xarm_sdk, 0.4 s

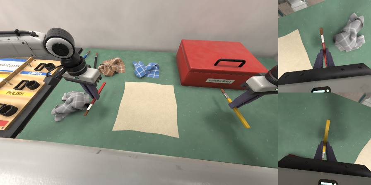R 397 -405 874, 1 0 -100, -16 99 0, 13. L 381 246 871, -1 0 -100, 15 99 0, 11. Base. Head 6 54. Camera 142 7 1268, 58 6 -81, 10 -99 0
right.set_servo_cartesian([396.9, -405.1, 874.4, -179.8, 0.3, -170.8])
right.set_gripper_position(85)
left.set_servo_cartesian([380.8, 245.9, 871.3, -180.0, -0.5, 171.6])
left.set_gripper_position(72)
base.move(0.0, 0.0, 0.0)
head.move(5.8, 54.4)

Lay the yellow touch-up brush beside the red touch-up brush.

right.set_servo_cartesian([395.6, -383.3, 877.6, -180.0, 0.2, -157.2])
right.set_gripper_position(46)
left.set_servo_cartesian([398.7, 201.9, 872.2, -179.8, 0.0, 156.5])
left.set_gripper_position(37)
base.move(0.0, -0.1, 0.0)
